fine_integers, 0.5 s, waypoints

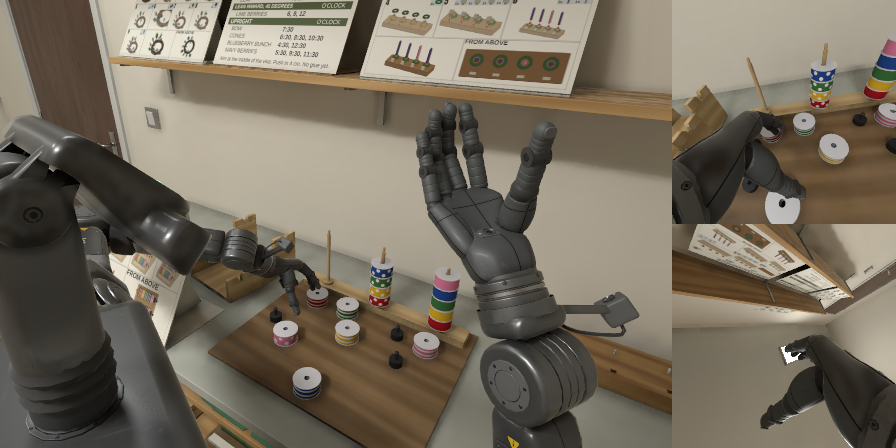R 366 -95 620, -7 7 99, 33 94 -5, 96, tips 15 -12 123, 21 106 124, 4 106 125, -13 107 122, -28 104 102. L 449 380 107, 27 -38 -89, -83 -56 -1, 92, tips 15 6 124, 24 -101 125, 6 -100 125, -10 -42 65, -21 -39 59. Base. Camera 39 -307 692, 53 73 -43, 82 -58 2
36626,-9505,62008,-617,-848,-3353,9600,1502,-1207,12306,2110,10569,12422,395,10636,12531,-1254,10674,12161,-2815,10440,10220,44873,37995,10747,25225,-13383,6252,9182,1484,633,12448,2408,-10064,12506,622,-10034,12510,-975,-4151,6455,-2142,-3917,5889,0,0,0

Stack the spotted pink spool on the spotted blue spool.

36598,-9551,62013,-613,-834,-3356,9600,1492,-1200,12307,2113,10562,12425,393,10631,12533,-1256,10666,12164,-2816,10434,10224,38897,37931,7835,25090,-13384,6237,9215,1482,691,12450,2405,-10085,12501,617,-10031,12549,-973,-4011,6575,-2114,-3920,5875,-1,-3,0
